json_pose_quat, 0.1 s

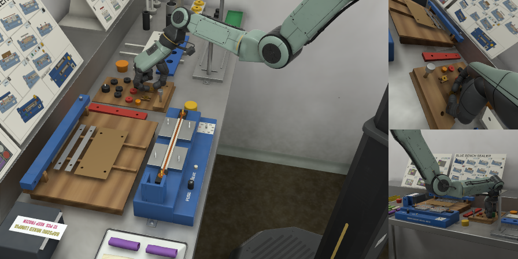R 621 240 11, 0 0 -100, 33 95 0, 3, tips 22 39 129, 25 69 131, 8 53 79, -13 49 71. Base. Camera -379 912 855, 57 -50 -65, -63 -77 4
{"arm": {"position": [0.621, 0.240, 0.011], "rotation": [0.000, 0.165, 0.986, 0.000], "gripper": 0.003, "thumb": [0.022, 0.039, 0.129], "index": [0.025, 0.069, 0.131], "middle": [0.008, 0.053, 0.079], "ring": [-0.013, 0.049, 0.071]}, "base": [0.000, 0.000, 0.000]}

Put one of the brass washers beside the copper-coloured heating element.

{"arm": {"position": [0.621, 0.240, 0.013], "gripper": 0.000, "thumb": [0.023, 0.043, 0.127], "index": [0.026, 0.065, 0.129], "middle": [0.008, 0.054, 0.078], "ring": [-0.013, 0.051, 0.070]}}
